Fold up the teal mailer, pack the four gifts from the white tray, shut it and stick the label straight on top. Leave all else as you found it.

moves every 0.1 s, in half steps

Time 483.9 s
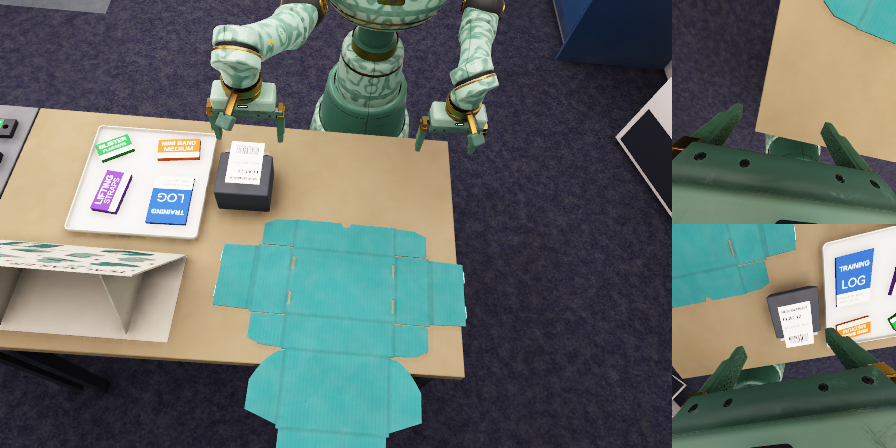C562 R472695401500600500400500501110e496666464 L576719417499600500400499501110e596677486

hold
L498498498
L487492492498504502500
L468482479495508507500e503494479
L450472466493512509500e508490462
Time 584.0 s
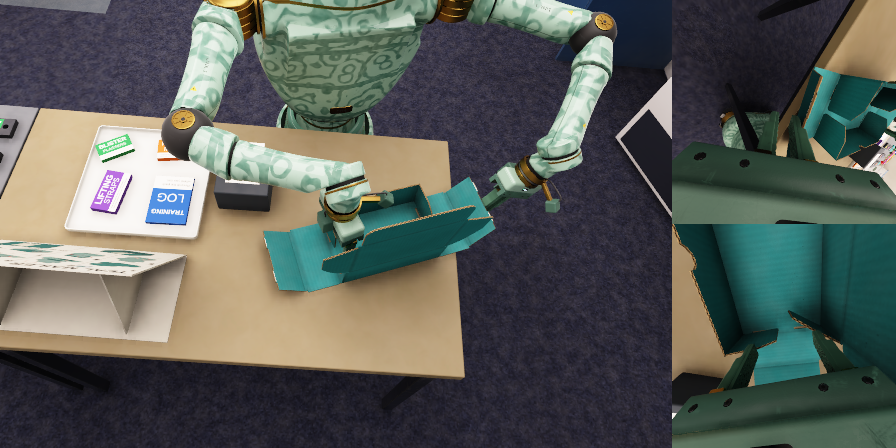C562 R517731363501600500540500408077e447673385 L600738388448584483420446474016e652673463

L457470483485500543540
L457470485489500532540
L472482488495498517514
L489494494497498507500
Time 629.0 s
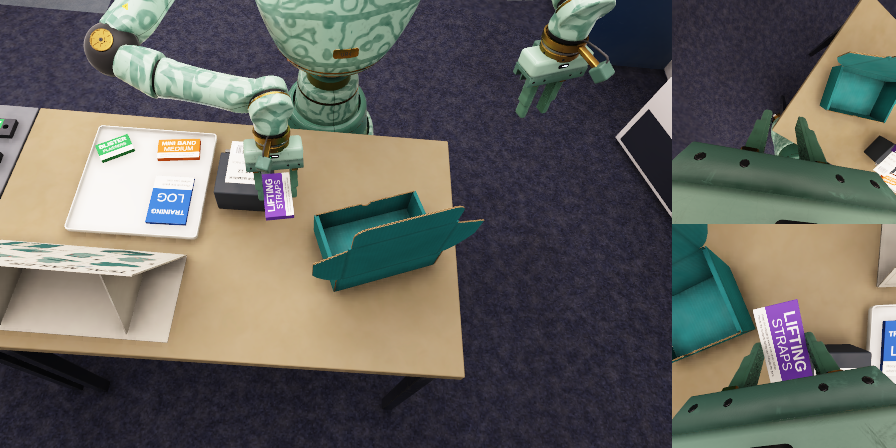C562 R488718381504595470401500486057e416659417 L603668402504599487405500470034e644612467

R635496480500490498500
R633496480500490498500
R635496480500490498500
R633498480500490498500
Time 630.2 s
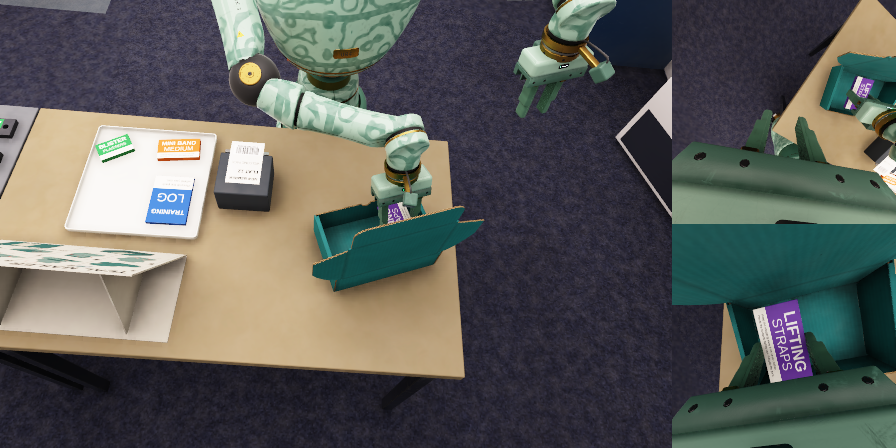C562 R548725370509595471404500471057e475664410 L603668402504599487405500470034e644612467

hold
R498500500
R498504500
R500526500
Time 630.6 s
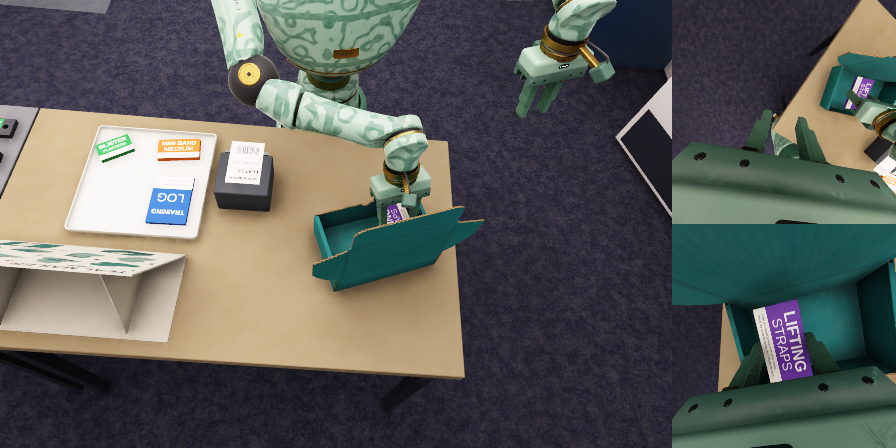C562 R548726370510595470404501471057e475664410 L603668402504599487405500470034e644612467

R500552498
R500564498
R500564498500500500500
R500560498e521512515
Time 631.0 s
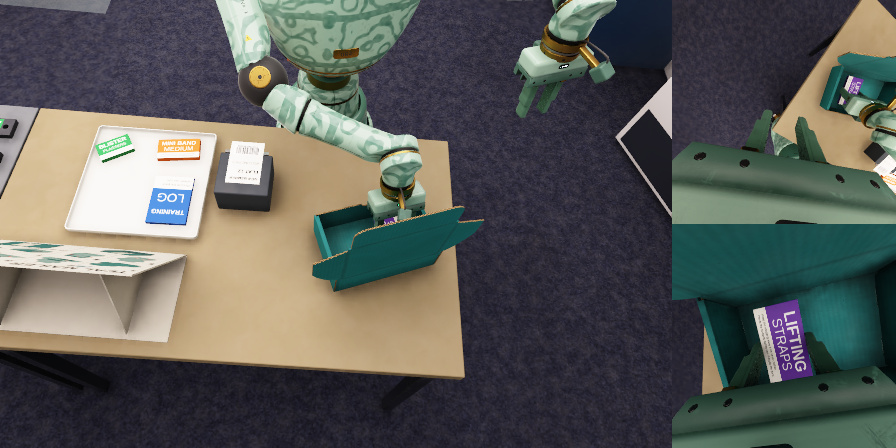C562 R548739370509595471404500471057e478668414 L603668402504599487405500470034e644612467

R500554500
R500536500498498500500
R500520500
R498508500500500500500
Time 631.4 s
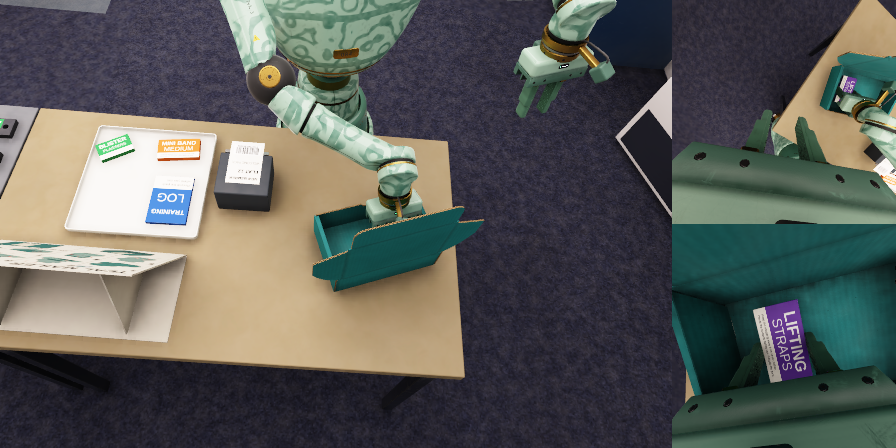C562 R548746369509595470405500470057e482670416 L603668402504599487405500470034e644612467

hold
hold
R500500500500500500500
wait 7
R500498500500500500513
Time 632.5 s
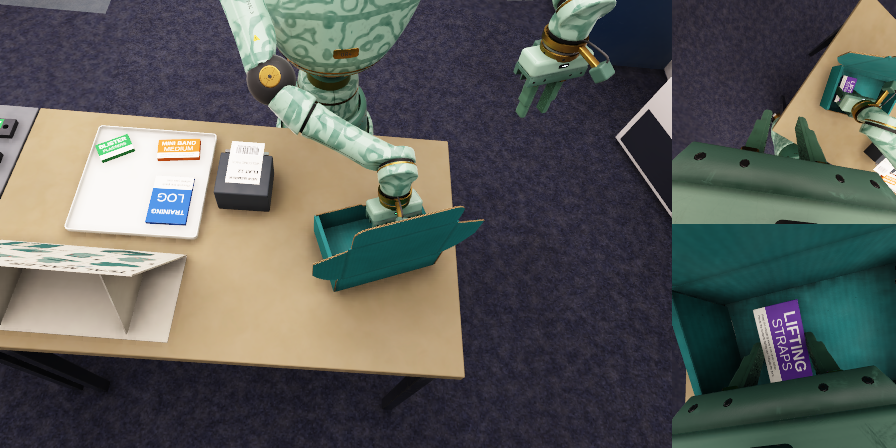C562 R548746369509595470405500470058e482670416 L603668402504599487405500470034e644612467

hold
hold
hold
R500452502502488500500
R498406502502476500500
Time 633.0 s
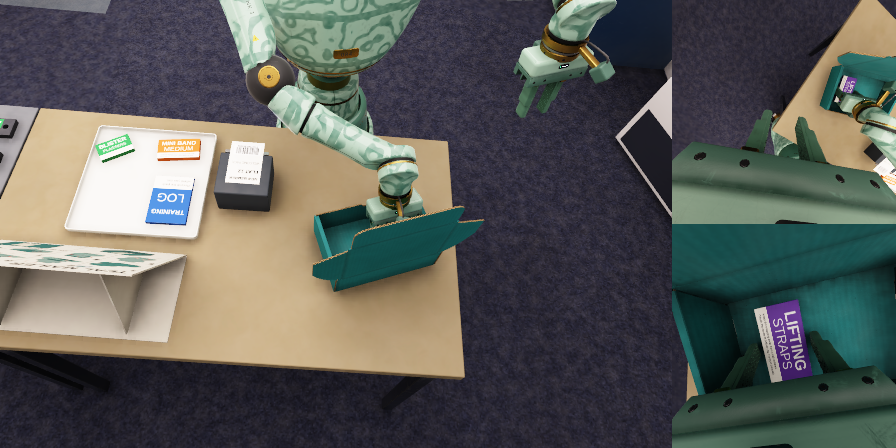C562 R549742369510595471406500467070e480669415 L603668402504599487405500470034e644612467

R496382503500472500500
R493386505500472500506e453458463
R466414518500470500500e432468468
R432450533500470502500
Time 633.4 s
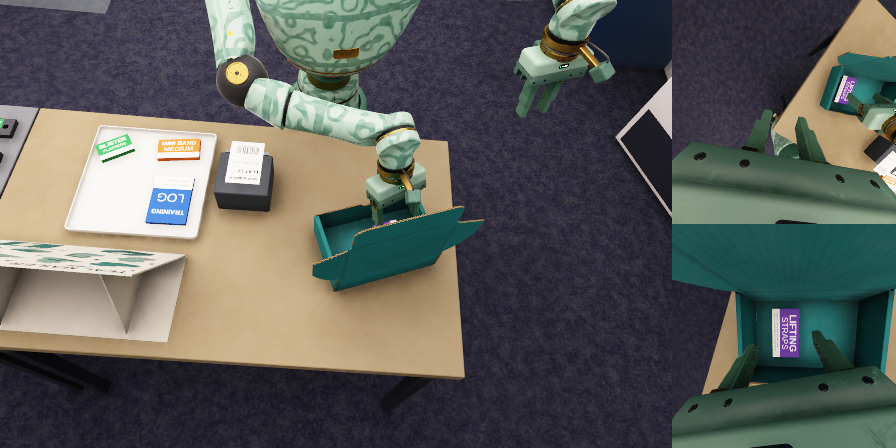C562 R546721371516595473415500448076e467662407 L603668402504599487405500470034e644612467

R402476546500470502500
R385492555500470500500
R382500558500470500500
R382502558500470502500
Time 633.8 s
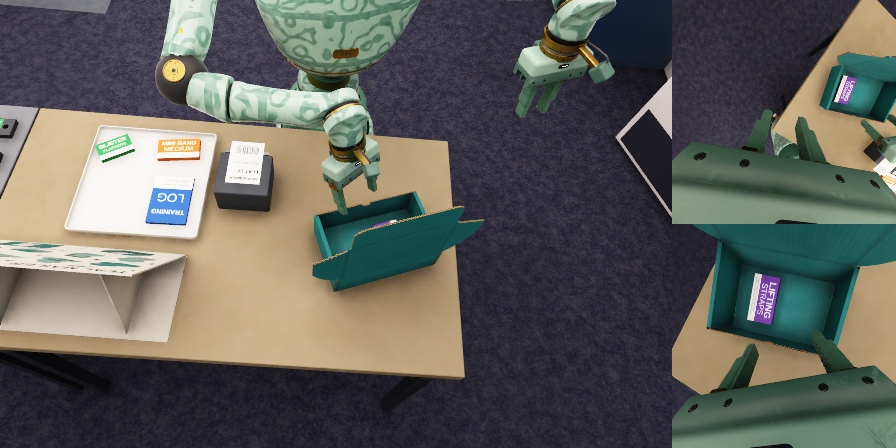C562 R523718382522595477428500431076e440663408 L603668402504599487405500470034e644612467

R378502558500470502500
R378502560502472502500
R378502560502470502500
R378502560500470502500
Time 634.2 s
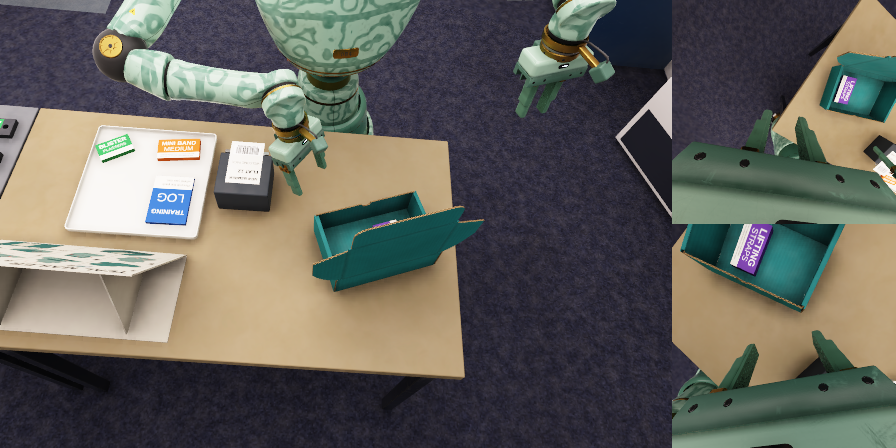C562 R498718394526595482444500417076e413659419 L603668402504599487405500470034e644612467

R378502560500470502500
R380502560500470502500
R380502560502470502500
R378500560502470502500
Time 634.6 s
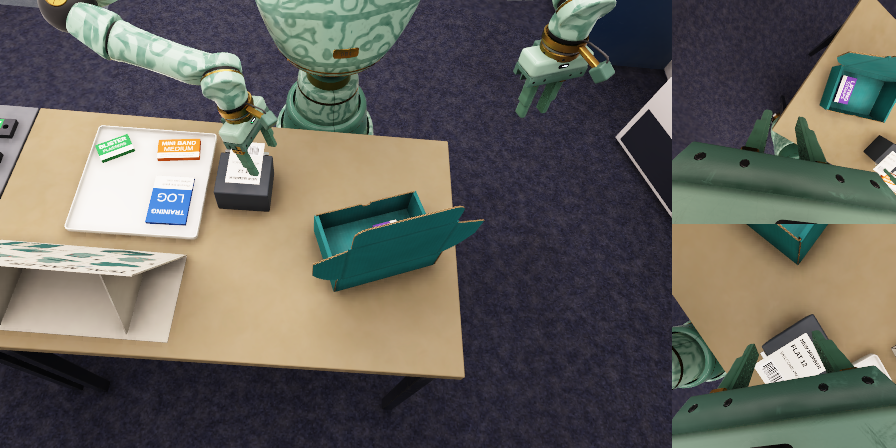C562 R472718407529595488463500407076e391647438 L603668402504599487405500470034e644612467

R376500561500470502500
R378502562500470502500
R378502560502470502500
R382502558502470500500
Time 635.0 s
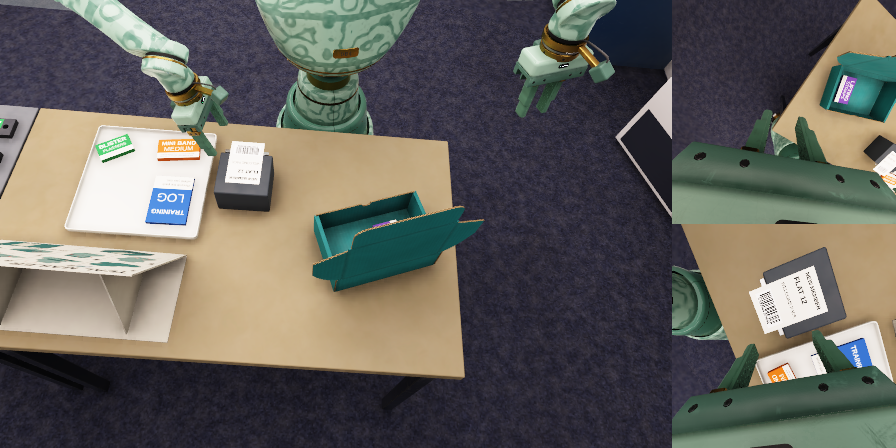C562 R447718419530595495484500401076e380628458 L603668402504599487405500470034e644612467

R381502556500470500500e490424577
R389508553500472502500
R408524535500478502500
R432546517500484500500
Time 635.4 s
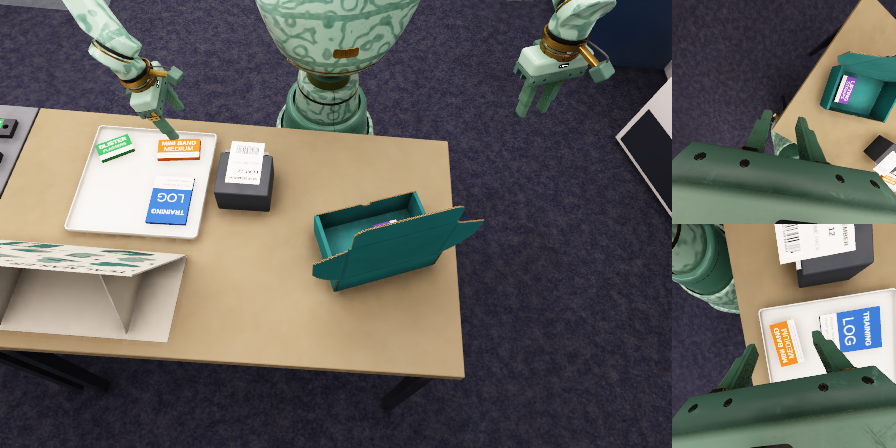C562 R424721430531595501503500400076e379616470 L603668402504599487405500470034e644612467

R457566499
R478572487
R490552489
R495528495
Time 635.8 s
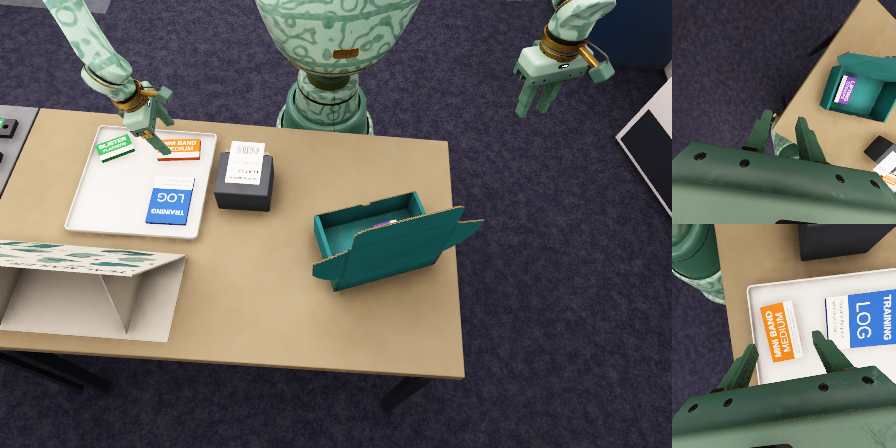C562 R418733429531595502507500400076e379623464 L603668402504599487405500470034e644612467

R498510498
hold
hold
hold
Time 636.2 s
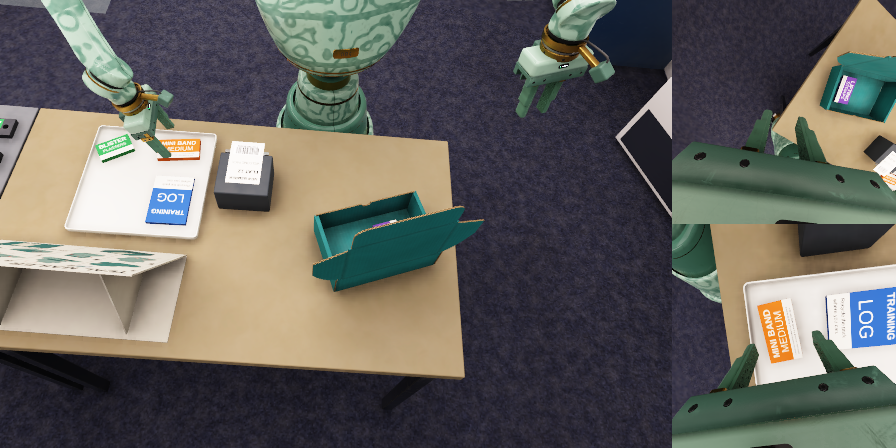C562 R417735428531595502507500400076e379624464 L603668402504599487405500470034e644612467

R515514506500500500491
R528530510
R521542507
R507544503
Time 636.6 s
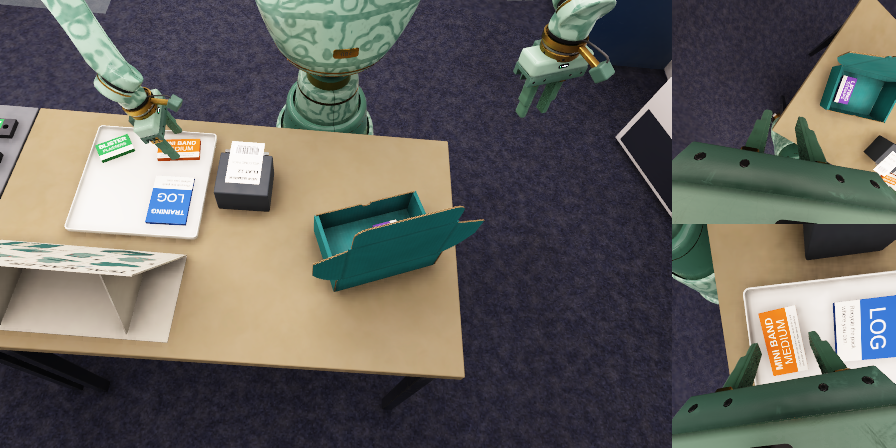C562 R421740429531595502507500400067e379628460 L603668402504599487405500470034e644612467

R500532500
R498516500
R500506502
R500502502
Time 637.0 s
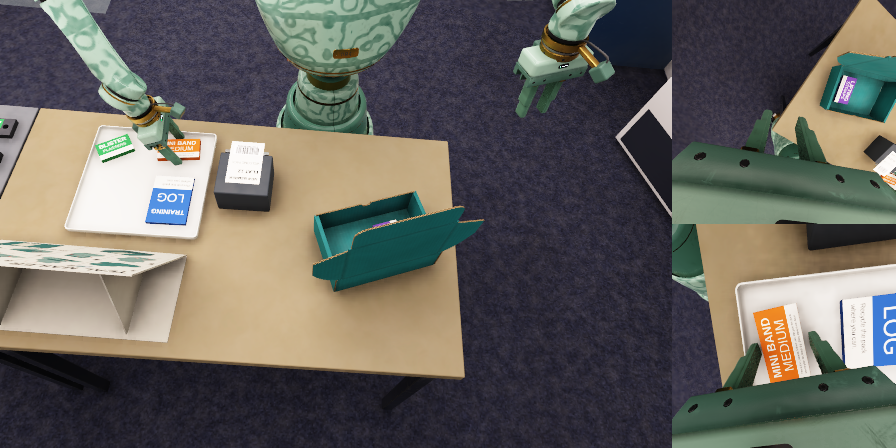C562 R421746430531595502507500400067e380632458 L603668402504599487405500470034e644612467

hold
hold
R500498500500500500477
hold
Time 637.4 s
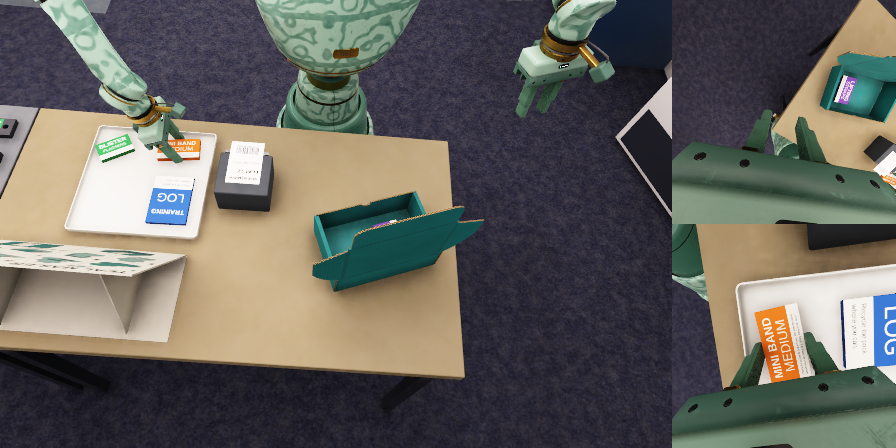C562 R421746430531595502507500400054e380632458 L603668402504599487405500470034e644612467

hold
hold
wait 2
R498468500500502500500
R500434500500506500500
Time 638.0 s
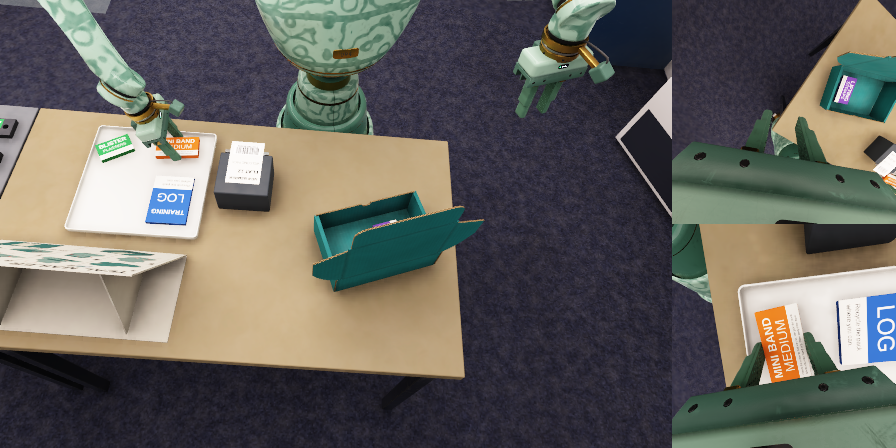C562 R421741429531595501505500400054e380630459 L603668402504599487405500470034e644612467

R502404500500516500500
R509390494500528500500e495430559
R532404483500534500500
R558432468502534498500
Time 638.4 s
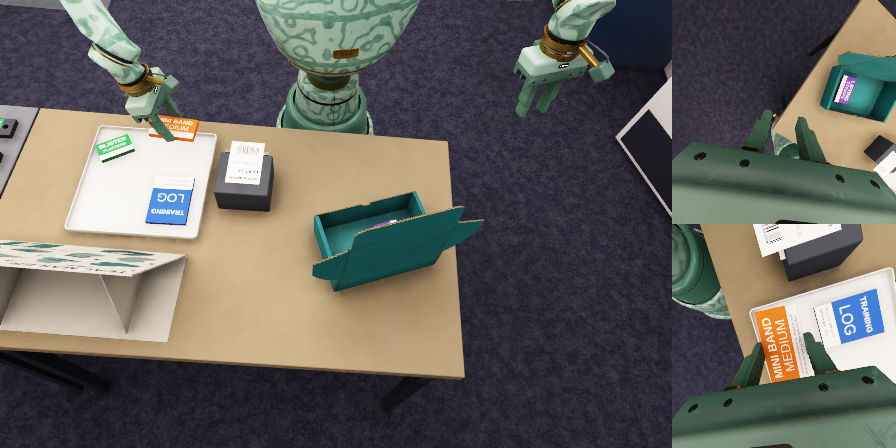C562 R423723428530595496488499401054e379617470 L603668402504599487405500470034e644612467

R583464450502534498500
R601486437500534498500
R611496433500534498500
R613498433500536498500
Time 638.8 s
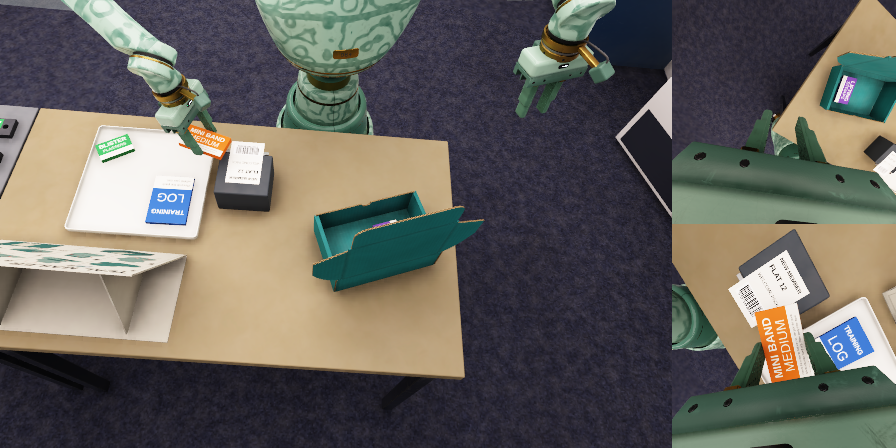C562 R446719414528595489462501408054e380627459 L603668402504599487405500470034e644612467

R615498433498536498500
R611498433498536498500
R611498433500536498500e565578402
R611498433500536500500e579568400
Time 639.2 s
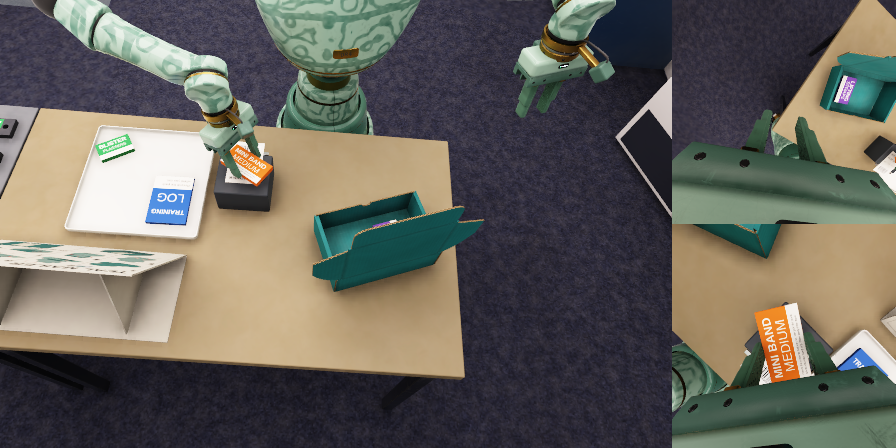C562 R467719401525595483442500419054e390646439 L603668402504599487405500470034e644612467

R613496433500536500500
R611498435500536498500
R609498438500534498500
R609500438500534500500
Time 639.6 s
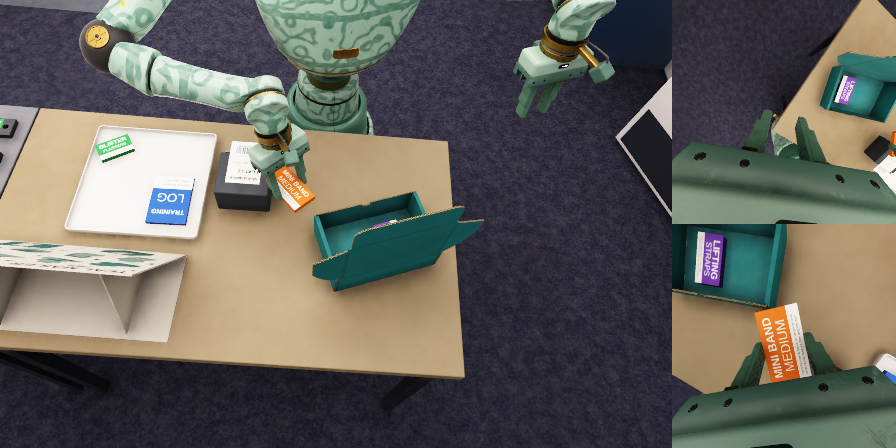C562 R494718385519595476421500438054e411657420 L603668402504599487405500470034e644612467

R609498436500534500500
R609500436500534498500
R607500436500536498500
R603504439500534498500
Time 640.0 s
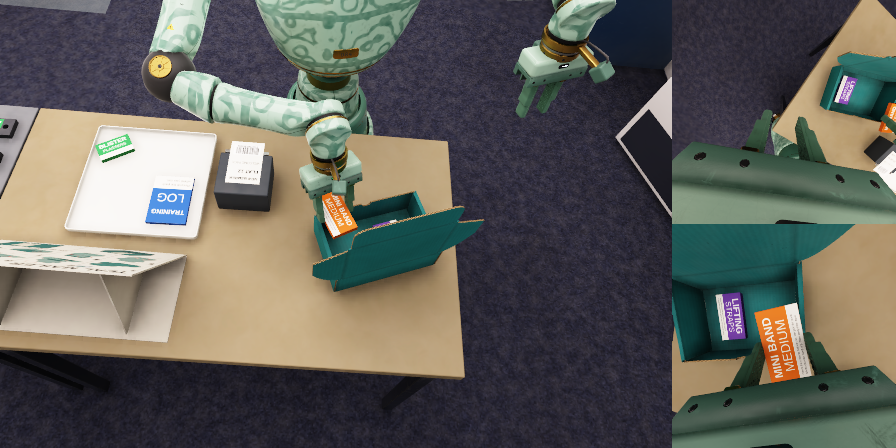C562 R517719370512595472408500460054e438661408 L603668402504599487405500470034e644612467

R583520450500526498500
R553536465500516498500
R525536480500508498500
R505524491
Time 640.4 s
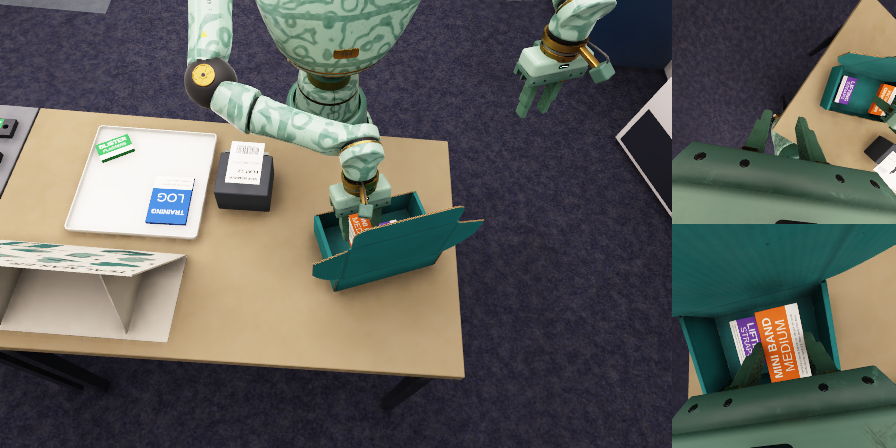C562 R528724364509595471405500470054e456663407 L603668402504599487405500470034e644612467

R497512496
hold
hold
hold
R498526502
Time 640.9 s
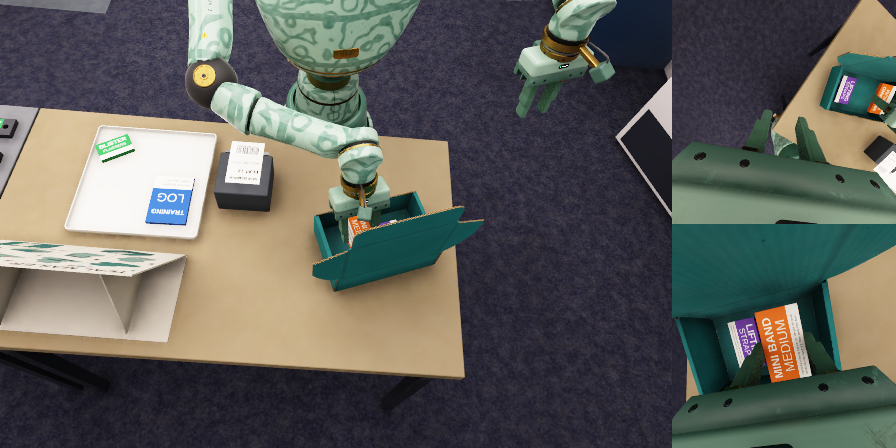C562 R528726363510595471405500470054e456664407 L603668402504599487405500470034e644612467

R500552502
R502564502
R502562502
R500560502
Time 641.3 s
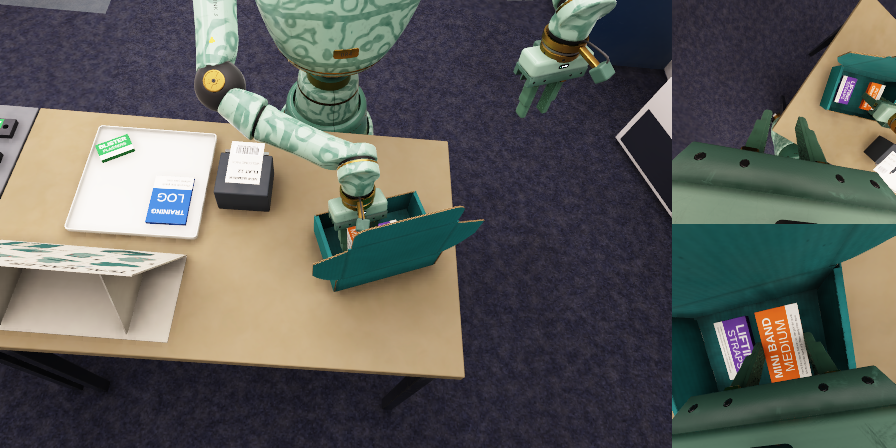C562 R528736363509595471405500470054e459669410 L603668402504599487405500470034e644612467

R500550502498498500500
R498536500
R500520500
R500510502
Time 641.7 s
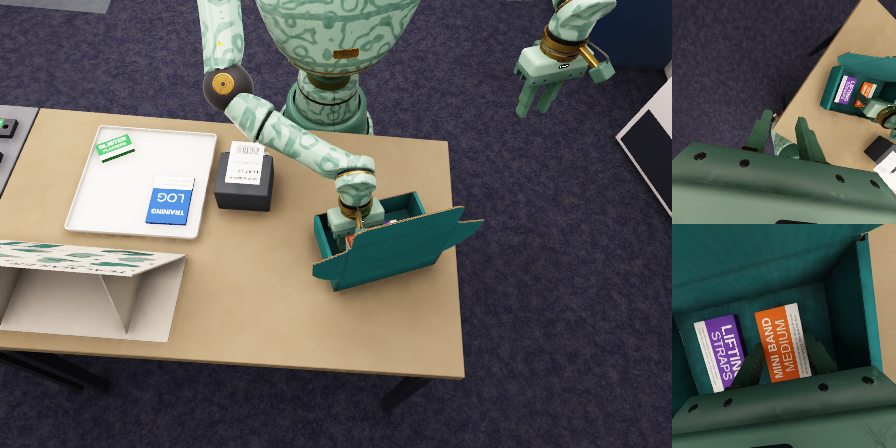C562 R528746363509595471405500469054e462672413 L603668402504599487405500470034e644612467

hold
hold
R500500502500500500514
hold
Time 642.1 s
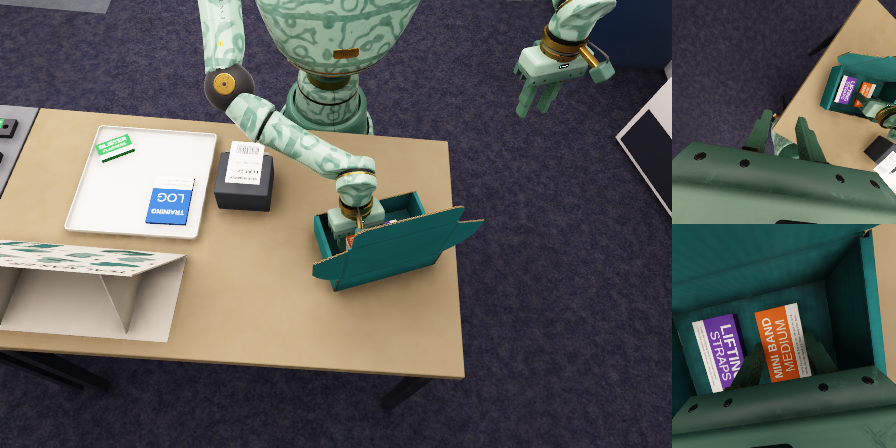C562 R528746363509595471405499469054e463672413 L603668402504599487405500470034e644612467

hold
R498500500
hold
hold
hold
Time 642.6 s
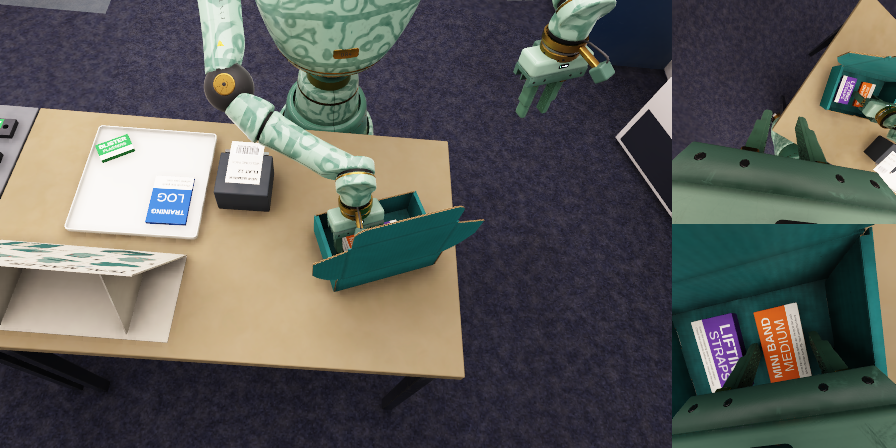C562 R528747363509595471405500469068e462672413 L603668402504599487405500470034e644612467

R500450500500504500500e485478482
R500402500500508500500e473460472
R498382500500510500500e473454472
R490388502500510500540e474456476
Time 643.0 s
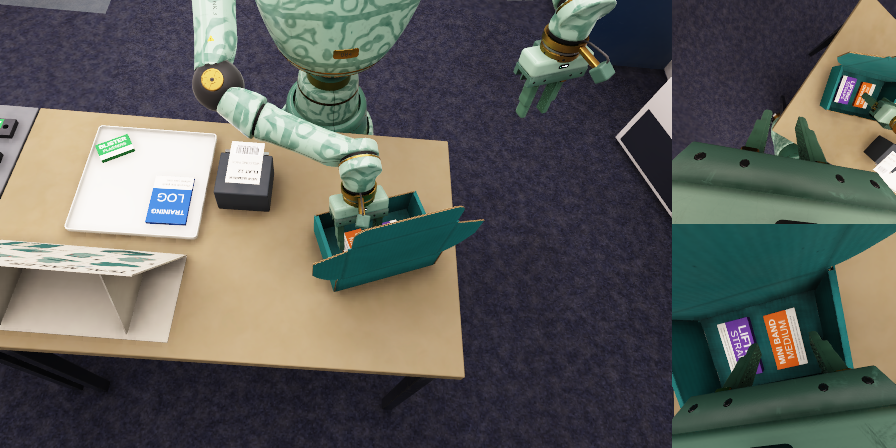C562 R528731363508595470404500474068e458666408 L603668402504599487405500470034e644612467

R463416508500508500500e453466483
R432444519502508500500
R401474528502510500500
R383492531500510502500
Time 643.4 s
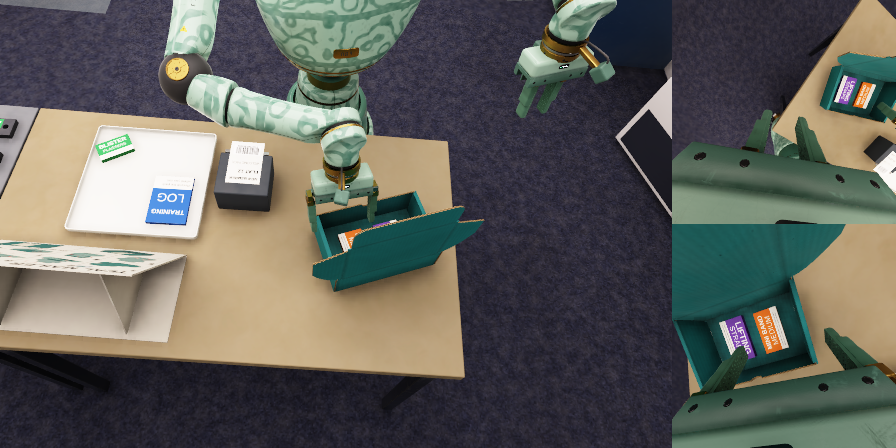C562 R515718367507595469402501480108e443661407 L603668402504599487405500470034e644612467

R376500534500510502500
R372500535500510502500
R372500537500508500500
R372502537500508500500
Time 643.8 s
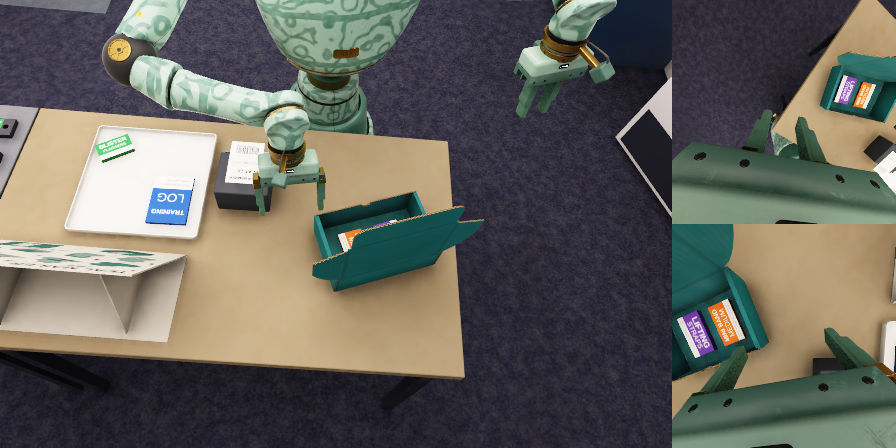C562 R489718374505595469401500486108e418659416 L603668402504599487405500470034e644612467

R372502537502510502500
R372502535502510502500
R372500535500508502500
R372500537500508502500
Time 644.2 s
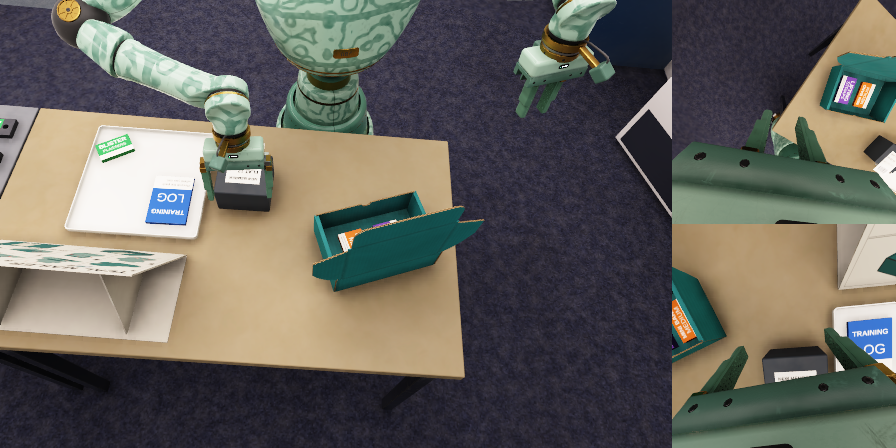C562 R465718381503595469400500492108e397651431 L603668402504599487405500470034e644612467

R374500537500510502500
R376502536500510500500
R378504534500508500500
R388508532500508502500
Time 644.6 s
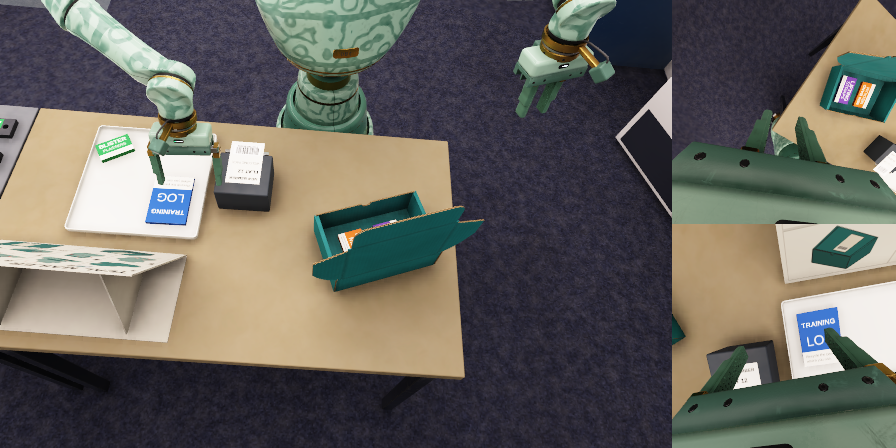C562 R436719390500595469400500500108e383637449 L603668402504599487405500470034e644612467

R409524525
R436544518502504500500
R469564509
R488572504
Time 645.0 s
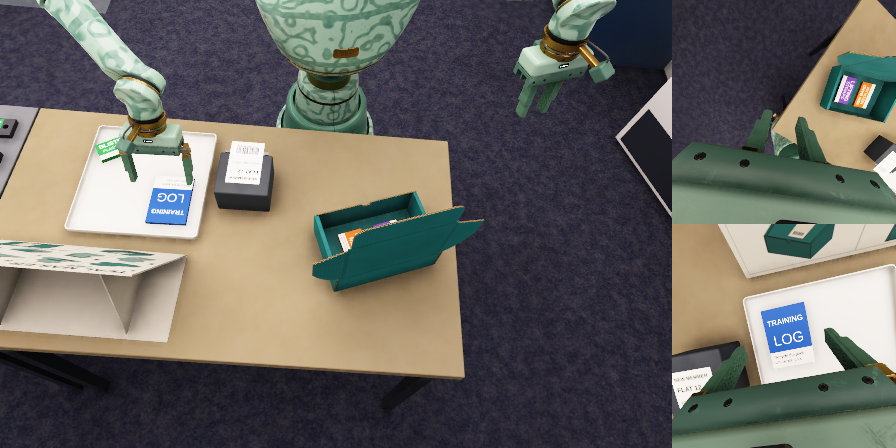C562 R421725394499595469400500503108e381633454 L603668402504599487405500470034e644612467

R500554500
R500528502
R500510502
hold
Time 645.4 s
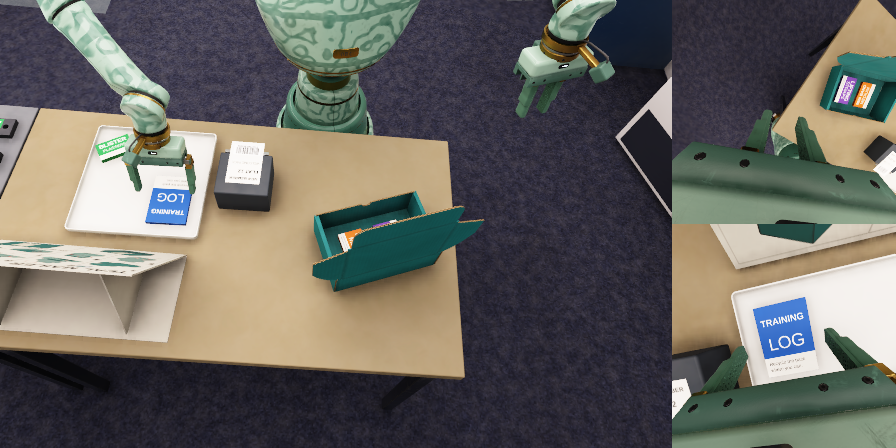C562 R421735394499595470400500503108e382638452 L603668402504599487405500470034e644612467

hold
hold
R498520502
R497542507
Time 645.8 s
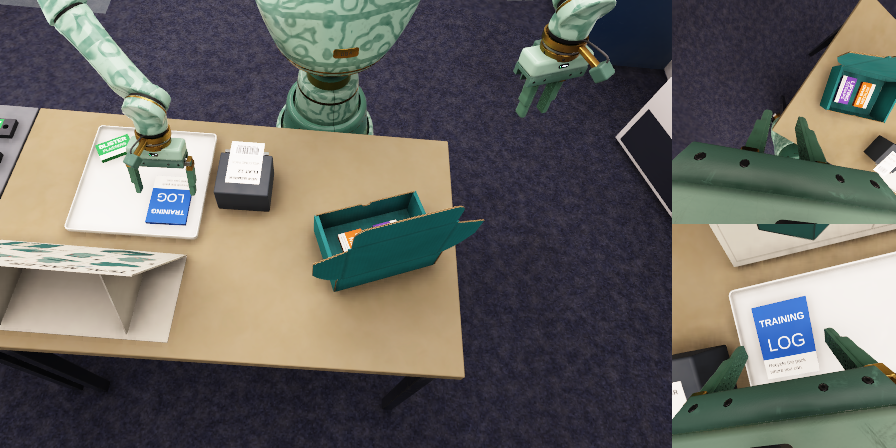C562 R421738394499595470400500503108e383638451 L603668402504599487405500470034e644612467

R499548504500502500500
R498540502
R500526502
R500514502
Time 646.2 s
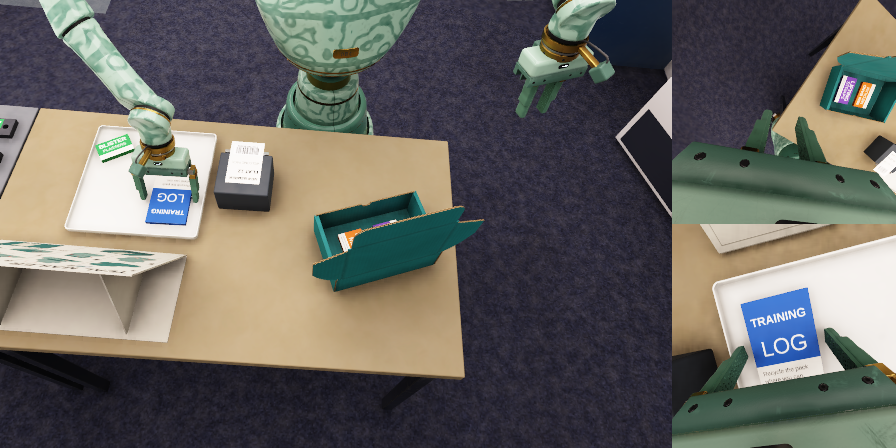C562 R421746395499595470400500504108e384644450 L603668402504599487405500470034e644612467

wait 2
R500500500
hold
R500500500500500500471
hold
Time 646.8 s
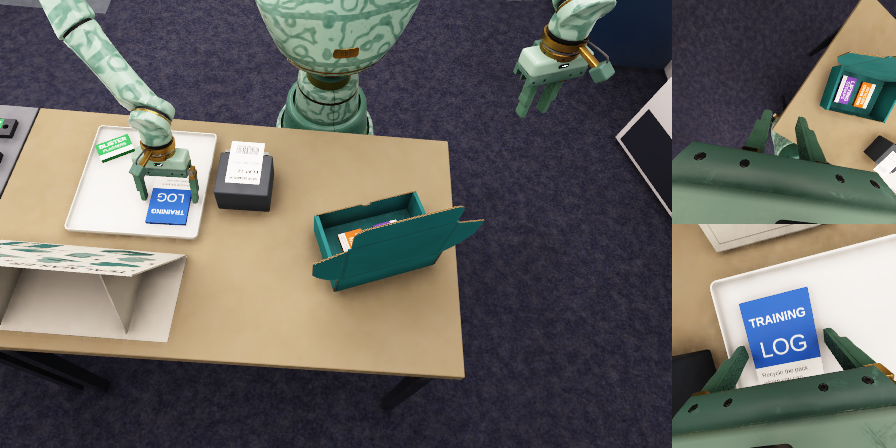C562 R420746395499595470400500504091e385644449 L603668402504599487405500470034e644612467

hold
hold
hold
hold
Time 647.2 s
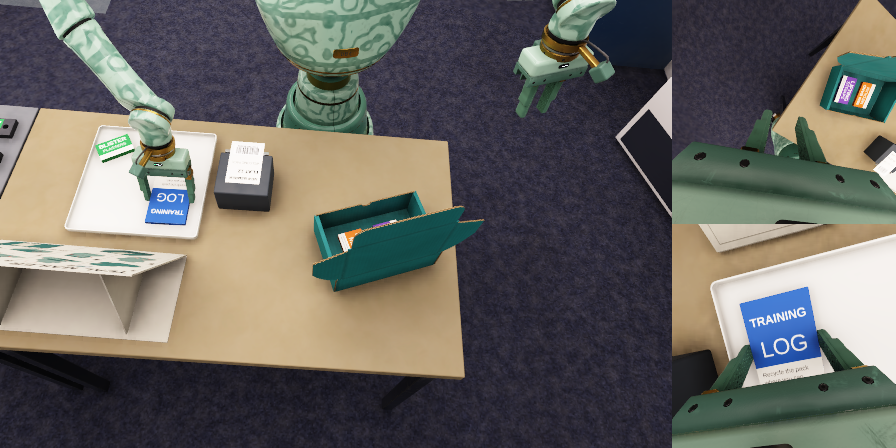C562 R420746395499595470400500504090e385644449 L603668402504599487405500470034e644612467

R500470502
R500438502
R500406500500496500500
R506392499500492500500
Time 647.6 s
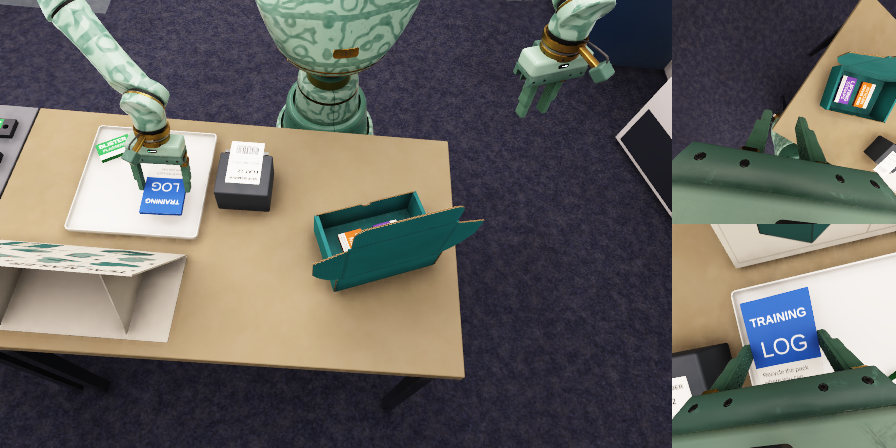C562 R421732395499595469400500502090e382637452 L603668402504599487405500470034e644612467

R528402496500490500500
R553424489500490500500
R584458480500492500500
R609484474500492500500e528554437
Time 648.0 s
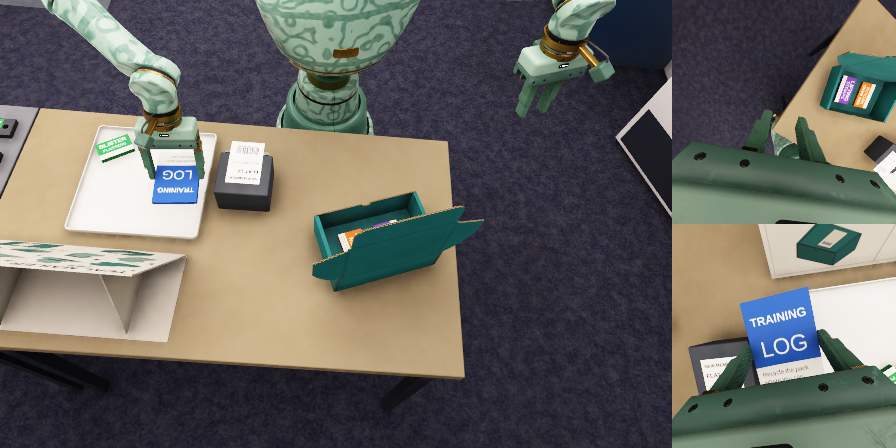C562 R431719393501595469400500496090e382634452 L603668402504599487405500470034e644612467

R623496472500492500500e544568420
R625496470498490500500
R625500474500490498500
R625498474500492498500
